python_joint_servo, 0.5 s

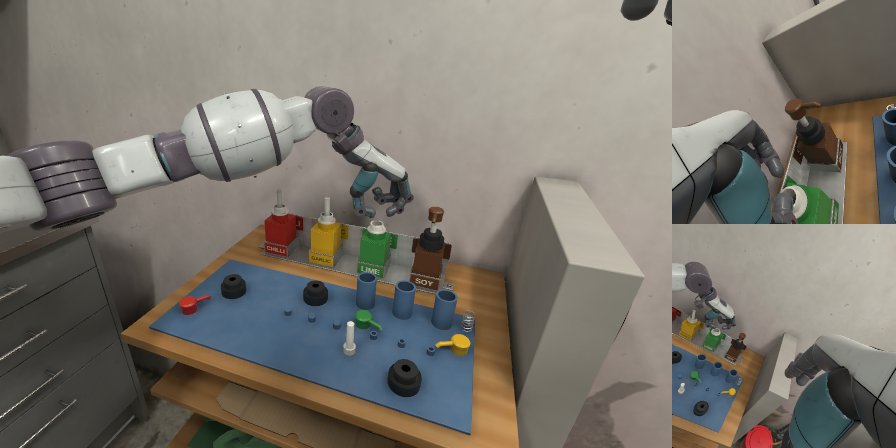R joints 131 70 -52 122 -88 108 -130, 521 -329 509, 0 0 -100, 100 0 0, 119, tips 21 -14 152, 30 130 154, 6 130 155. L joints 102 17 -63 65 70 -67 -4, 934 -38 143, 0 0 -100, -70 72 0, 11, tips 24 -36 133, 26 -80 136, 9 -54 92. Torso joints 451. Camera 255 -270 472, 80 40 -44, 46 -89 2
right.servo_j([2.280, 1.217, -0.916, 2.128, -1.532, 1.881, -2.267])
right.gripper.move(0.119)
right.move_thumb(0.021, -0.014, 0.152)
right.move_index(0.030, 0.130, 0.154)
right.move_middle(0.006, 0.130, 0.155)
left.servo_j([1.778, 0.302, -1.107, 1.136, 1.230, -1.166, -0.072])
left.gripper.move(0.011)
left.move_thumb(0.024, -0.036, 0.133)
left.move_index(0.026, -0.080, 0.136)
left.move_middle(0.009, -0.054, 0.092)
torso.move(0.451)

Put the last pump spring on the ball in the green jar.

right.servo_j([2.279, 1.217, -0.917, 2.128, -1.533, 1.880, -2.267])
left.servo_j([1.836, 0.226, -1.149, 1.223, 1.149, -1.218, 0.182])
left.gripper.move(0.018)
left.move_thumb(0.024, -0.032, 0.133)
left.move_index(0.025, -0.085, 0.135)
left.move_middle(0.009, -0.054, 0.093)
